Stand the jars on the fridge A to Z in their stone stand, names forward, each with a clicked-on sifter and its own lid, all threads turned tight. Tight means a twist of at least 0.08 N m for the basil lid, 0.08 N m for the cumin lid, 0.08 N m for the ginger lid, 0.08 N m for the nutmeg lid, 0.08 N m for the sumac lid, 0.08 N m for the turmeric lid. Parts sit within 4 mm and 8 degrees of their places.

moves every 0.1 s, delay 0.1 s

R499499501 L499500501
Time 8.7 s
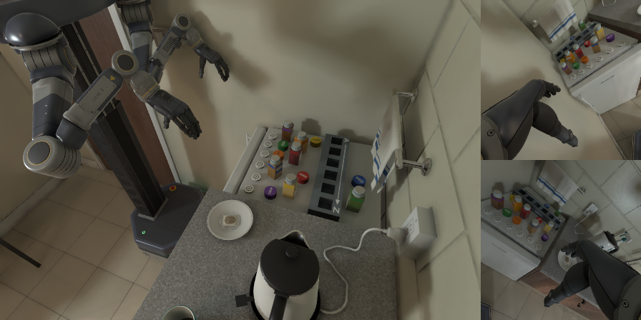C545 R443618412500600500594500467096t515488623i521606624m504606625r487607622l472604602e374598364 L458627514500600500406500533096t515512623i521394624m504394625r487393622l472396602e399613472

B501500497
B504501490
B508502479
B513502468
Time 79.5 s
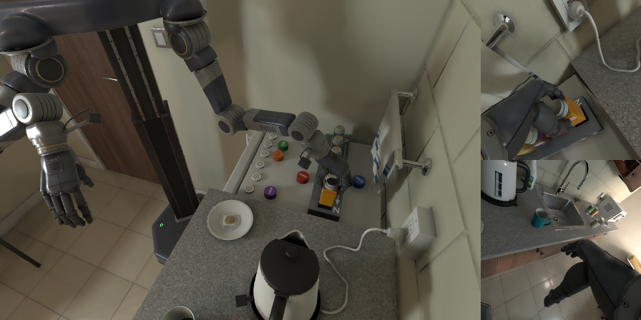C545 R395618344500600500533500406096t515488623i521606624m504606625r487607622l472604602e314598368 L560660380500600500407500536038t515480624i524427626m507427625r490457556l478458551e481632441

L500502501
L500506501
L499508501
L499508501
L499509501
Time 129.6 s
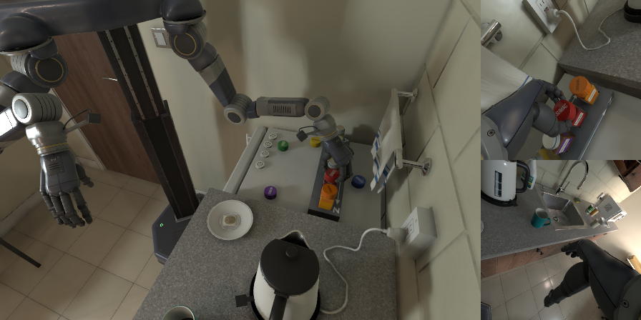C545 R395618344500600500533500406096t515488623i521606624m504606625r487607622l472604602e314598368 L566662396500600501444500583039t516482624i524427625m506427625r490458556l478459551e489630455

L500500502500532501500t500502500i500498500m500498500
L500499503499510501500t500503500i500497500m500497500
L499498502499482500500t500504500i500496500m500496500
L498498501500459500500i500494500m500496500r500501502l500501502
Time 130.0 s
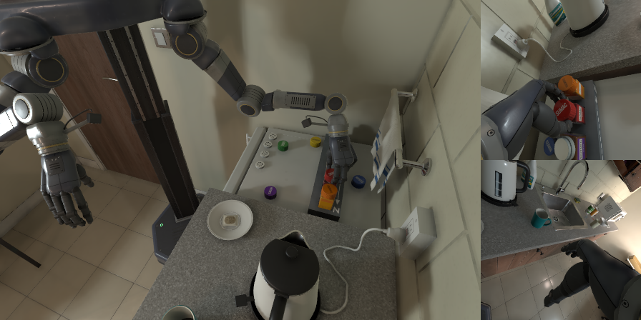C545 R395618344500600500533500406096t515488623i521606624m504606625r487607622l472604602e314598368 L566663396500600500487500599045t516484624i525424626m506424625r490458556l478459551e499624457

L498498501500449500500t499501500i499496500m500497500r500502506l501502506
L498497500500447499500t499500500r500500505
L499498500500448499500r500501503l500500502
L500499500500449499500r500500502l500500502
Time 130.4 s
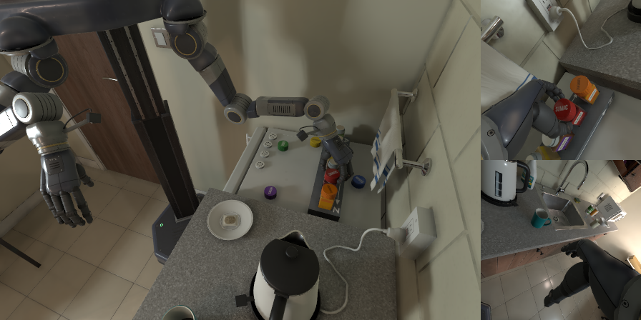C545 R395618344500600500533500406096t515488623i521606624m504606625r487607622l472604602e314598368 L566662396499600500427499568052t515487624i524419626m506420625r490459561l479461556e486632455

L501500500500449500500r500500502
L500499500500448500500r500500502e510494479
L500498500501447500500r500500502l500500502
L500498501501446500500
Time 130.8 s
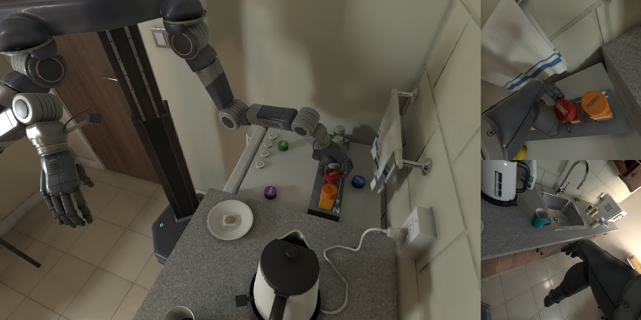C545 R395618344500600500533500406096t515488623i521606624m504606625r487607622l472604602e314598368 L566663396499600499400499498052t515487624i524419626m506420625r490459564l478461558e484632448

L500499500501446500500r500500502l501500501
L499499500501447500500t500497500i500503500m500503500r500501501
L499498500500448500500t500495500i500505500m500505500
L499498501500450500500t500495500i500505500m500505500
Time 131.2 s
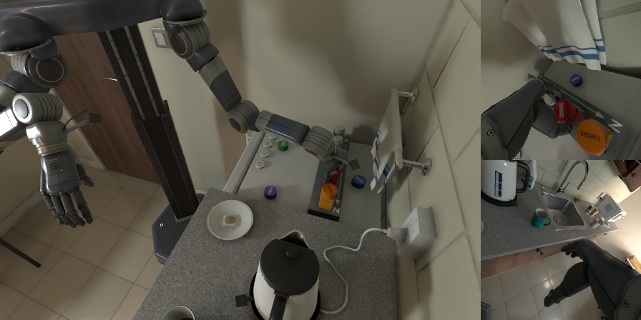C545 R395618344500600500533500406096t515488623i521606624m504606625r487607622l472604602e314598368 L566663396500600500432500427051t515486624i523420626m506421625r490459566l479461560e493624432

L499498501500465500500t500501500i500506500m500505500
Li500506500m500502500
L499500502500513500500t500501500i500506500m500499500
L499501501500536500500t500499500i500501500m500501500e485529529
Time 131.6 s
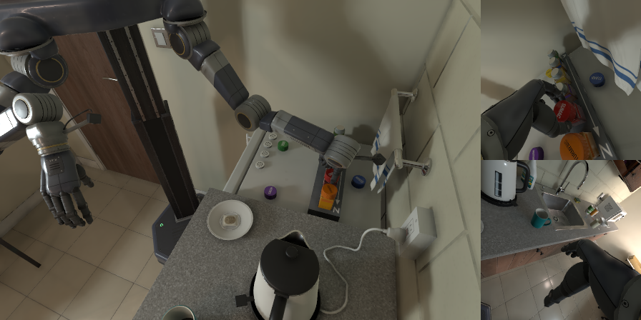C545 R395618343500600500533500406096t515488623i521606624m504606625r487607622l472604602e314598368 L566662396500600500476500403044t515485624i524427626m506426625r490460566l479461560e500612421

L498501501500548500500t500491499i500504499m500504499r500500499l500500499
L498501501500552500500t501483498i499507498m500508498r500500497l500500497
L498500501500553500500t501480496i499510497m500509497
L499500500500553500500t501481497i499510498r500500497l501500497
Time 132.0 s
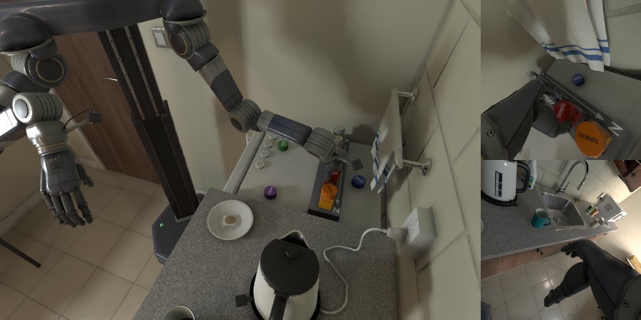C545 R395618344500600500533500406096t515488623i521606624m504606625r487607622l472604602e314598368 L566663396500600500423500436041t515484624i524428626m506427625r490460565l479461558e492626436

L499500501500553500500t501480497i499511498m500509498r500500497
L499500501500553500500l501499498
L499500501500552499500r500500497l500500498e493505523
L500500502499551500500
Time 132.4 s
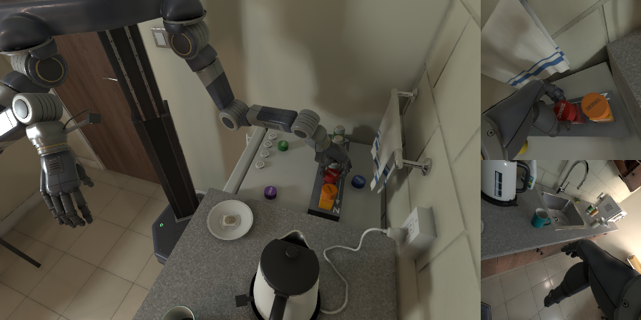C545 R395618344500600500533500406096t515488623i521606624m504606625r487607622l472604602e314598368 L566663396499600501401499511040t515483625i524428625m506427625r490460561l479460555e483633449

L500500502499551500500t500481496r500499497l500500498
L501501502500552500500t500482496r500500498
L500501502500554501500t500491499i499505499m500504499r500500499
L500500502500556501500t501500500i500499500m500499500r500500501l500500501
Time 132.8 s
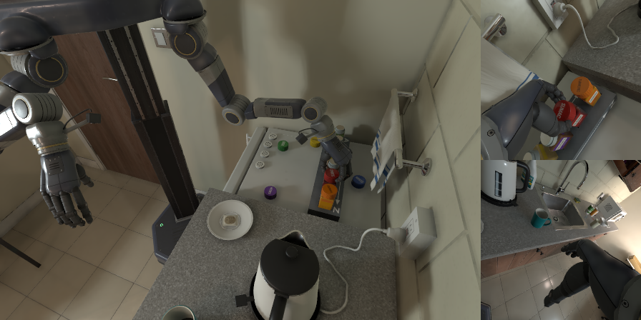C545 R395618344500600500533500406096t515488623i521606624m504606625r487607622l472604602e314598368 L566663396501600501436500577040t515483625i524428625m506427625r490460558l479460553e487631455

L500499502499542501500t501502500i500498500m500498500
L500499502499519501500t500503500i500497500m500497500
Lt499504500i500497500m500497500
Lt499504500i500493500m500495500r500500502l500500502
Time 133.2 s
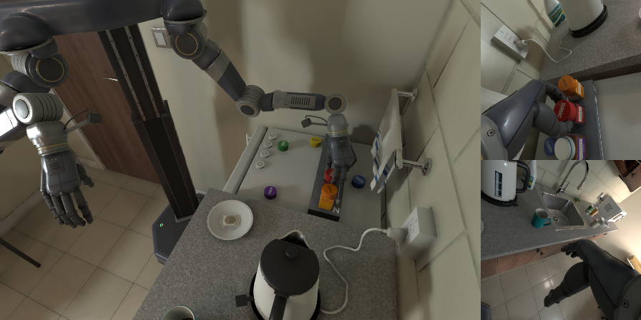C545 R395618344500600500533500406096t515488623i521606624m504606625r487607622l472604602e314598368 L566663396500600500489500599045t516485625i524425626m507425625r490460559l478460554e499624456

Lt499501500i500494500r500500504
Li500497500r500500504
L500499501500495500500r500499503l500500502
L499500501500476500500t500499500r500500502
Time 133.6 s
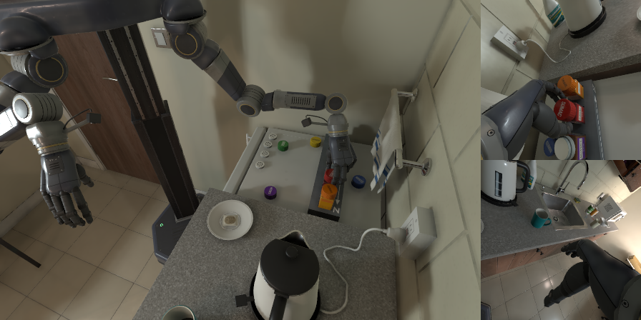C545 R395618344500600500533500406096t515488623i521606624m504606625r487607622l472604602e314598368 L566663396500600500489500599053t515488625i524419626m507420625r490460562l478460555e499624456

L498500501500457500500r500500502l500500502
L498498500500449500500r500500502l500500502
L498497500500447499500l501501502
L499499500500448499500e481509491
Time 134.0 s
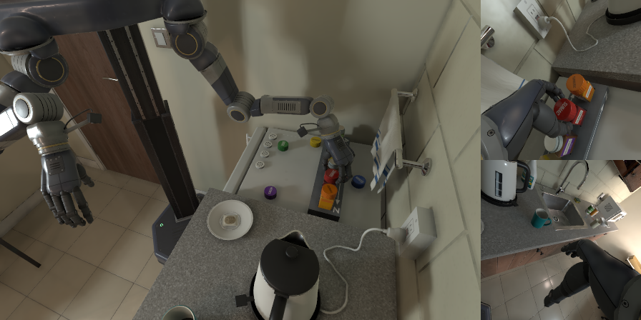C545 R395618344500600500533500406096t515488623i521606624m504606625r487607622l472604602e314598368 L566663396499600500440499580052t515487625i524419626m507420625r491460565l478460558e488631456

L500500500500449500500
L500499500500448500500
L500499500500447500500
L500499501501447500500
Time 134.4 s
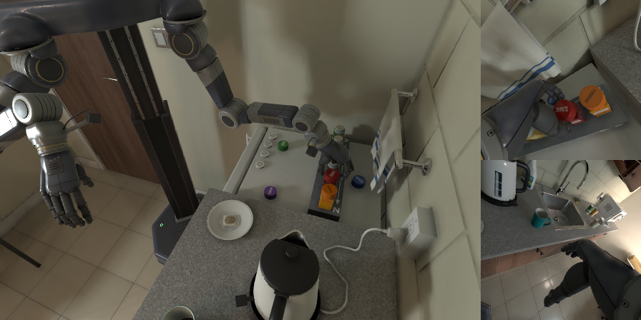C545 R395618344500600500533500406096t515488623i521606624m504606625r487607622l472604602e314598368 L566663396499600499401499515052t515487625i524419626m507420625r491460566l479461559e483633450

L500499501501447500500
L500499501501447500500e526477464
L499499501501447500500t500496500i500504500m500504500
L499498501501447500500t500495500i500505500m500505500
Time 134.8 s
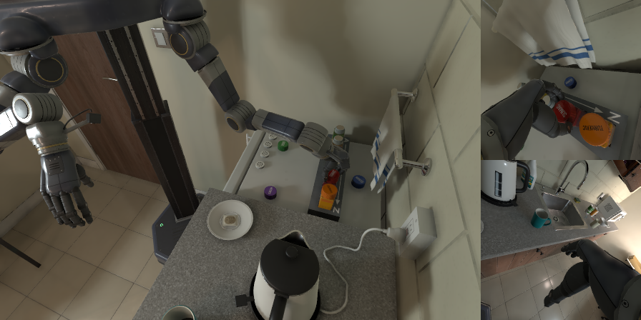C545 R395618344500600500533500406096t515488623i521606624m504606625r487607622l472604602e314598368 L566663396500600499420499440052t515487625i524419626m507420625r491460566l479461559e491626437

L499499500500451500500t500499500i500505500m500505500
L499498500500468500500t500501500i500506500m500505500
L498499501i500506500m500505500
L499500502500515500500i500506500m500501500
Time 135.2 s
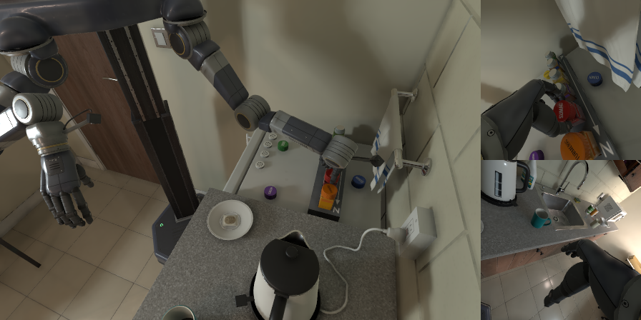C545 R395618343500600500533500406096t515488623i521606624m504606625r487607622l472604602e314598368 L566663396500600500474500404044t515485625i524425626m507425626r491460566l479461559e500612422

L499501502500537500500t501496499i499502499m500502499
L498500502500549500500t501487498i499504498m500504498r499500498l500500499
L498500501500553500500t501481497i499507498m499508498r500500497l500500497e477532542
L499500500500553500500t500481497i499509499m499509498r500500497l501500497
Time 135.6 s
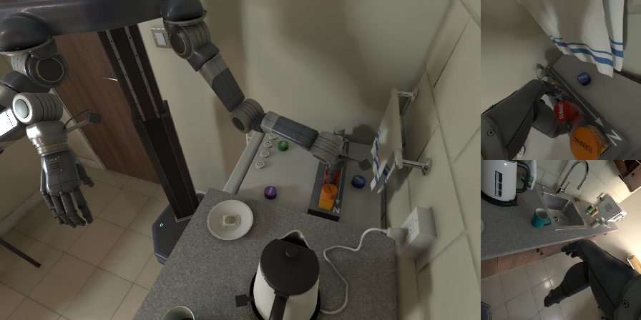C545 R395618344500600500533500406096t515488623i521606624m504606625r487607622l472604602e314598368 L566663396500600500435500424042t516485624i524428625m507427625r490460565l479461559e494623431

L499500500500553500500t500481496i499510498m500510497r500500497
L499500501500553500500i499511498r500500497l501499498
L499500501500553500500t499481497r500500497l500500498
L499500502499552500500r500500497l500500498e494505523
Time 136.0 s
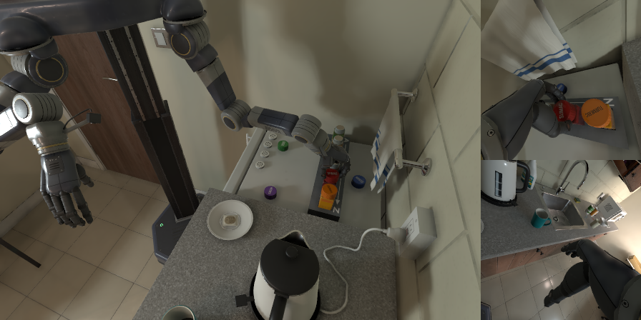C545 R395618344500600500533500406096t515488623i521606624m504606625r487607622l472604602e314598368 L566663396500600500400500493040t516483624i524429625m506428625r490460562l479461556e484632447

L499500502499551500500i498510498r500500497l500500498
L500500502500551500500
L500501502500552500500t500483497i499509498m500509498l500500499
L500501502500553501500t500492499i500504499m500504499
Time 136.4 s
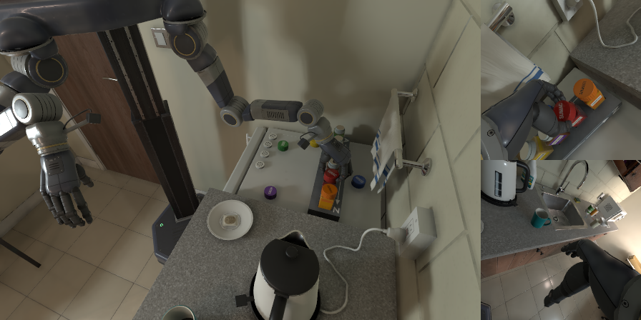C545 R395618344500600500533500406096t515488623i521606624m504606625r487607622l472604602e314598368 L566663396500600501424500565040t515483625i524429625m507428625r491460558l479460553e485632455

L500500502500553501500t500501500i501500500m500499500r500500501l500500501
L500500502499539501500t500502500i500498500m500498500
L500499502499518501500t500503500i500497500m500497500
L499499502500490501500t500503500i499496500m500496500
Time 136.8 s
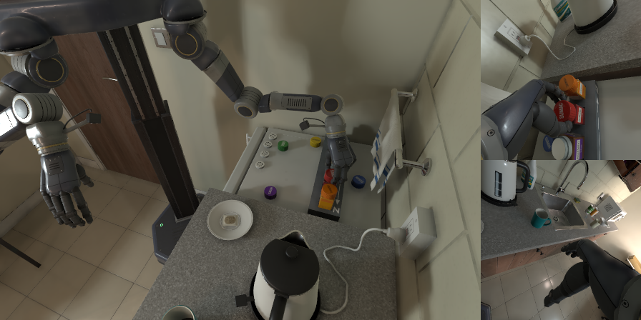C545 R395618344500600500533500406096t515488623i521606624m504606625r487607622l472604602e314598368 L566663396501600500485500599043t515485625i525427625m507426625r491460559l479460553e498625457

L499499501500465501500t500503500i499493500m500494500r500500502l500500502
L498498501500452500500t500501500i499494500r500500503l501501502
L498498500500449500500r500500504l501501503
L499499500500448500500t500499500i500499500r499499503e477511492
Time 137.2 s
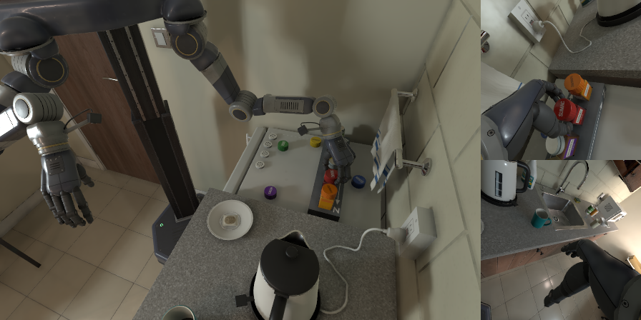C545 R395618344500600500533500406096t515488623i521606624m504606625r487607622l472604602e314598368 L566663396500600501448499585052t515488625i524420625m507420625r491460561l479461555e490630456

L500499500500448499500i500501500r499499503l500500502
L500499500500448499500r500500502l500500502
L500499500500448500500r500500502
L500499500501448500500l500500501
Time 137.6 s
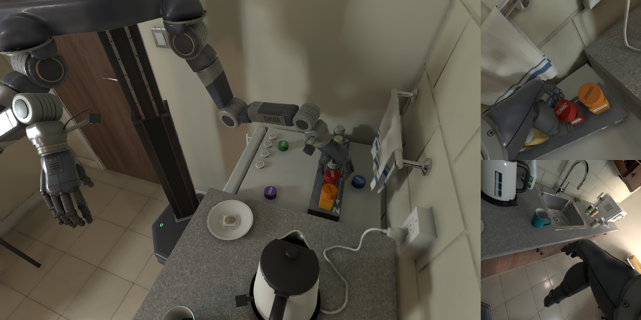C545 R395618344500600500533500406096t515488623i521606624m504606625r487607622l472604602e314598368 L566663396500600500403500524052t515487625i524420625m507420625r490460565l479461558e482633451

L500499500501448500500l500499501e522485472
L500499501501448500500
L500499501501448500500t500498500i500502500m500502500
L499499500500448500500t500495500i500505500m500505500
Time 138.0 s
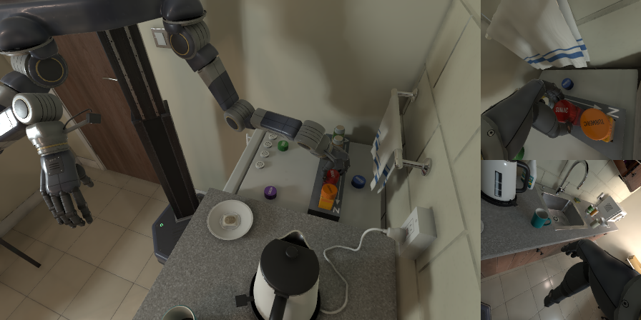C545 R395618344500600500533500406096t515488623i521606624m504606625r487607622l472604602e314598368 L566663396500600500414500449052t515487625i524420625m507420625r490459566l479461559e490628440

L500498500500448500500i500505500
L499498501500462500500t500495500i500505500m500505500
L498498501500483500500t500501500i500505500m500505500
Li500505500m500501500
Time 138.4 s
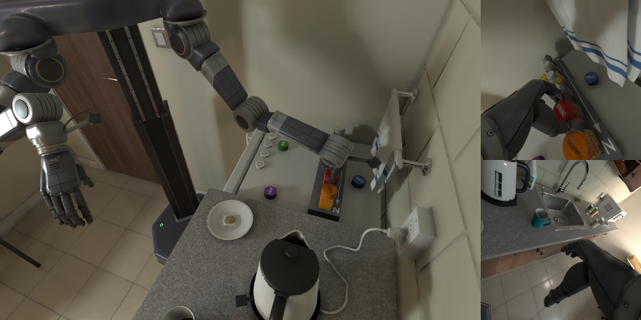C545 R395618343500600500533500406096t515488623i521606624m504606625r487607622l472604602e314598368 L566663396500600500467500406043t515483625i524425625m507424625r490459566l479461559e499615423

Lt500496499i500501499m500502499
L499500501500500500500t501486498i499503499m499504499r500500498l500500498
Lt501480497i499506499m499508498r500500497
Lt501480496i499508498m499509497r500500497l501500497
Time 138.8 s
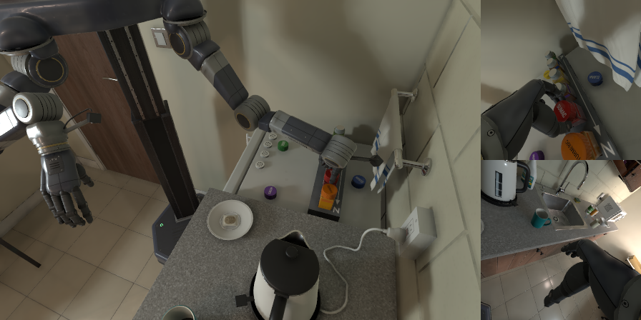C545 R395618344500600500533500406096t515488623i521606624m504606625r487607622l472604602e314598368 L566663396500600500471500404041t515483624i524427625m506426625r490459565l479461559e499614423

L499500501500510500500i499510498m500510497r500500497
L500500502500530500500t501483496r500500497l501499498
L500500502500546500500t501483497i499509499r500500497l500500498
L498500502500551500500i499508499m500509498r500500497l500500498e478532541
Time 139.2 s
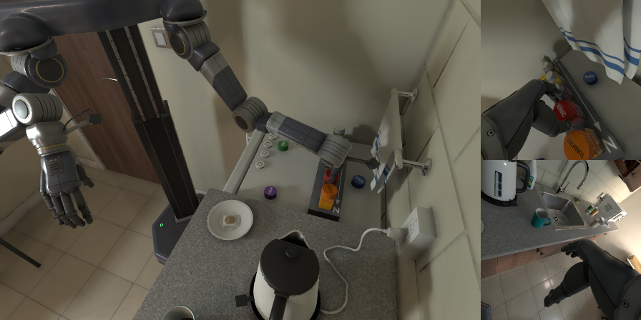C545 R395618343500600500533500406096t515488623i521606624m504606625r487607622l472604602e314598368 L566663396500600500452500412039t515482624i524427625m506426625r490460561l479460556e497619427

L498500501500552500500m500508498l500500498
L499501500500552500500r500499497l500499498
L499501501500552500500t501483497l500499498
L499501501499552500500
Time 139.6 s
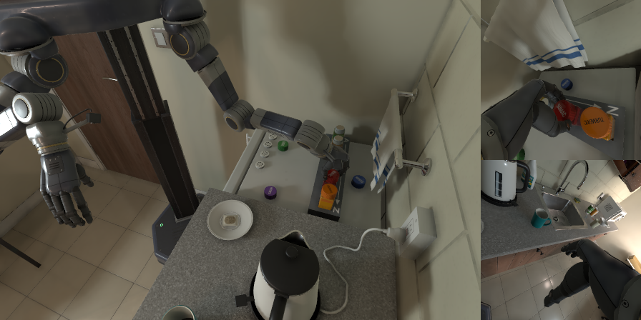C545 R395618344500600500533500406096t515488623i521606624m504606625r487607622l472604602e314598368 L566663396499600500405500470040t515482624i524428625m506427625r490459558l479460553e487630443

L499501502499552500500
L499500502500552500500t500483497r499499499l500499499e501500520
L500501502500552500500
L500501502499552500500
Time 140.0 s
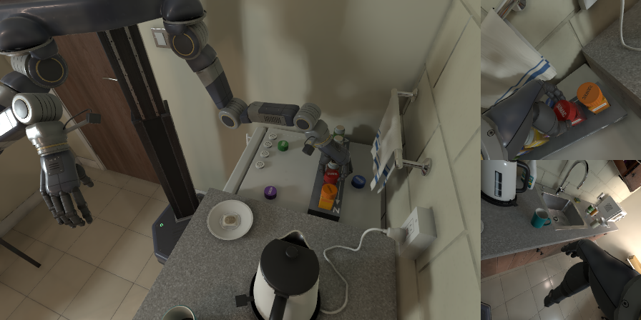C545 R395618344500600500533500406096t515488623i521606624m504606625r487607622l472604602e314598368 L566663396500600501411499546040t516482624i524427625m506427625r490459557l478459552e483633453

L500500502499548500500
L500500501499538500500t497484497r500499499
L499500501499525500500
L500499502500512500500t489484496m501506498
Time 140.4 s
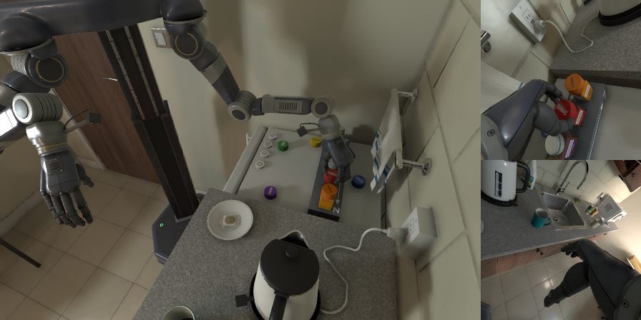C545 R395618344500600500533500406096t515488623i521606624m504606625r487607622l472604602e314598368 L566664396500600500459500591039t522481624i523427626m506428625r490458556l478458551e492628457

hold
Lt486485496
L500500502
Lt492492499i500505499m501504499
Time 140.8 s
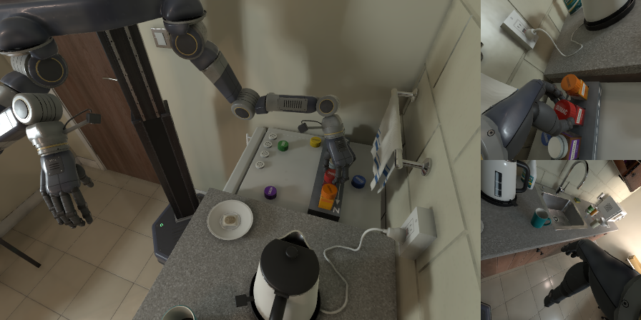C545 R395618344500600500533500406096t515488623i521606624m504606625r487607622l472604602e314598368 L566664396500600500468500595039t523481624i523427626m505427625r490457556l478458551e494627457

L499499501t504499500i500501500m500501500
L499498501t505501500i500499500m500499500
L499498501t504502500i499498500m500497500
L499493501t502500500i499499500m500499500
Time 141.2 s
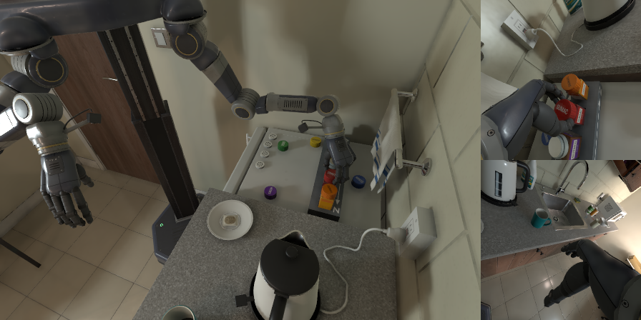C545 R395618344500600500533500406096t515488623i521606624m504606625r487607622l472604602e314598368 L566663396501600500469500595042t521483624i524425626m505427625r490457556l478458551e494627457

L498482502t501501500i500499500m500498500
L488478508500499500500i500499500
L469486521500496500500t500501500i500498500m500498500r500500501
L453498532500494501500t496501500r500501502l500500503
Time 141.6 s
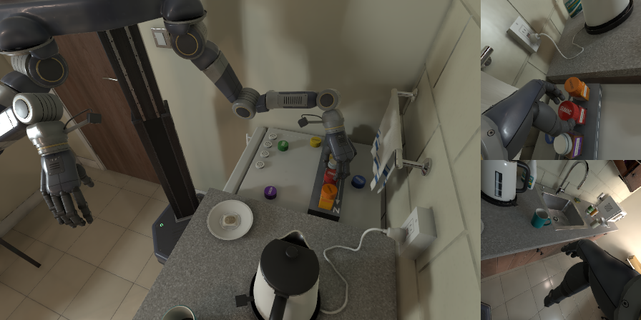C545 R395618344500600500533500406096t515488623i521606624m504606625r487607622l472604602e314598368 L565658397501600500468500595045t523484624i523423626m506424625r490457556l478458551e494627458

L447505537500494501500t494500500r500502506l501502505
L447510537500494500500t494500500m501499500r500501504l500501503
L447512536500494500500t496500500r500501506l501502505
L447512536500494501500r500501505
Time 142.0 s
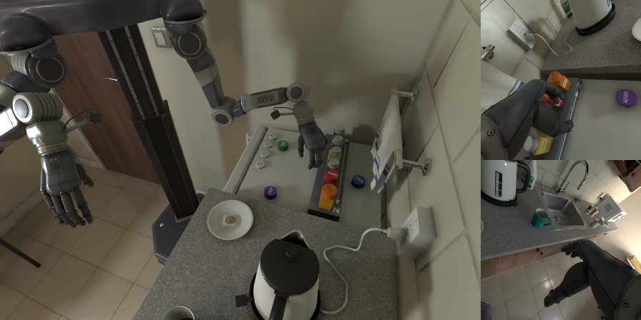C545 R395618344500600500533500406096t515488623i521606624m504606625r487607622l472604602e314598368 L544659412501600500460501592047t518484624i523422626m506423625r490459560l478460555e469637460

L448512536500494501500
L447513537501494501500t499500500r500500502l500500502
L448515537501494500500e437486476
L454522533501495500500e446482480
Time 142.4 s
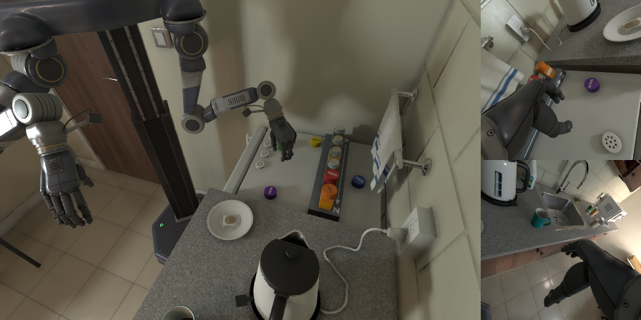C545 R395618344500600500533500406096t515488623i521606624m504606625r487607622l472604602e314598368 L521664428500600499451501587047t516484624i523422626m506422625r490460565l479461559e439637452

L465533525501496501500
L479537516
L491532507500499501500
L499521502
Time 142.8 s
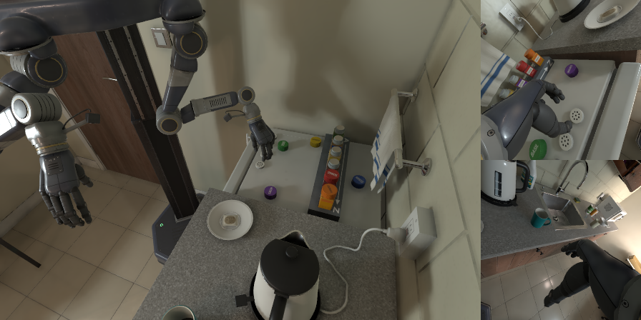C545 R395618344500600500533500406096t515488623i521606624m504606625r487607622l472604602e314598368 L506676438500600500446500584047t515484624i523422626m506422625r490460566l478461560e421631445

L500511501
L500504502
hold
L500500501
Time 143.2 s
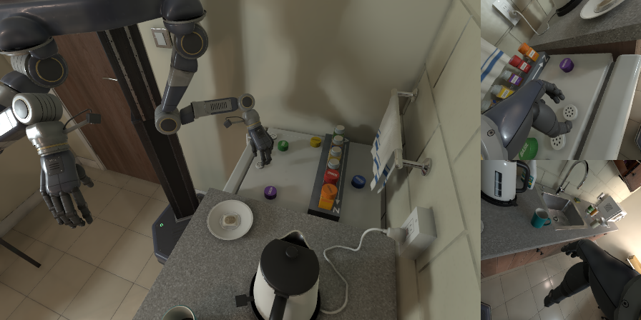C545 R395618344500600500533500406096t515488623i521606624m504606625r487607622l472604602e314598368 L505683439500600500445500584047t515484624i523422626m506422625r490460566l478461560e421630445

hold
hold
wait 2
L501500501
hold
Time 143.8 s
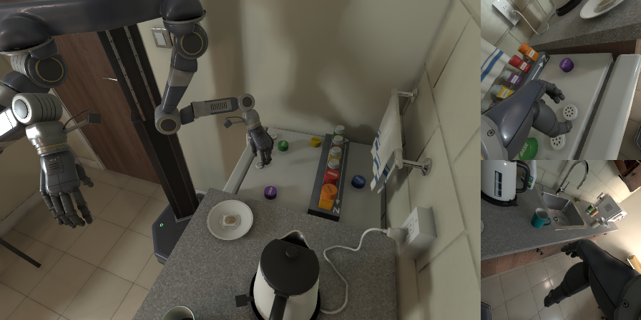C545 R395618344500600500533500406096t515488623i521606624m504606625r487607622l472604602e314598368 L505683439500600500446500584047t515484624i523422626m506422625r490460566l478461560e421630445

hold
hold
L500509501
L500518501t500496500i501505500m500504500
L501519501t500495500m500505500
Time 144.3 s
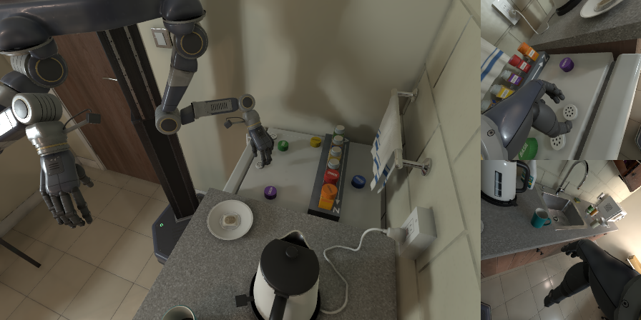C545 R395618344500600500533500406096t515488623i521606624m504606625r487607622l472604602e314598368 L506684439500600500446500584047t515484624i523422626m506422625r490460566l478461560e421631445

L500514501t500495500i500506500m500505500
L500508501t500496500i500506500m500505500
L500504501t500496500i500506500m500505500
Li500507500m500505500
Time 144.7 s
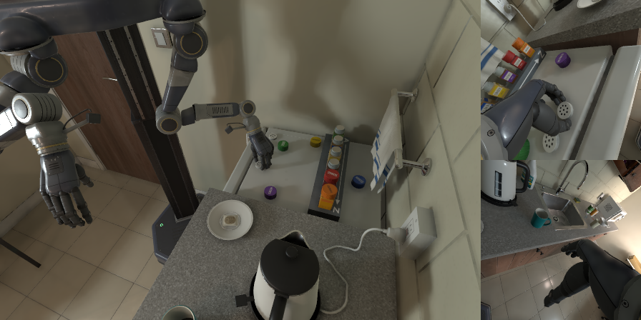C545 R395618344500600500533500406096t515488623i521606624m504606625r487607622l472604602e314598368 L506690439500600500446500584037t515480624i524427626m506428625r490460566l478461560e421631446

Lt500499500i499508499m500502500
Lt500497500i499504499
Lt500492499i499505499m500502499r500500499l501500499
L500503501t500489498i499505499m500504499r500500497l501500497
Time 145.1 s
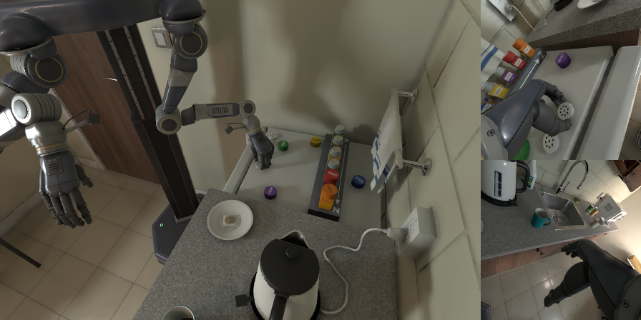C545 R395618344500600500533500406096t515488623i521606624m504606625r487607622l472604602e314598368 L506690438500600499445501584034t515481625i524431626m506431625r490460566l478461560e422631446

L503492500
L511478497t501489498i499506499r500500497l501500497e506503500
L528467491500499499500r500500497
L544465485500498500500i499507498m500504498l501499498
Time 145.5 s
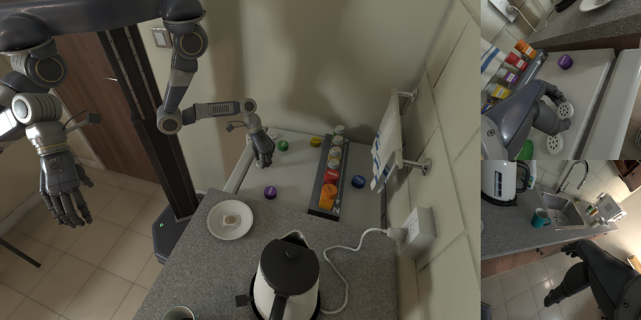C545 R395618344500600500533500406096t515488623i521606624m504606625r487607622l472604602e314598368 L508685438500600500446500584033t515479624i524430626m507431625r490460563l479461557e423632446

L553467480500497500500r500500497l500500498
L556470479500497500500
L557472479499498500500r500499497l500500498
L557473479499497500500
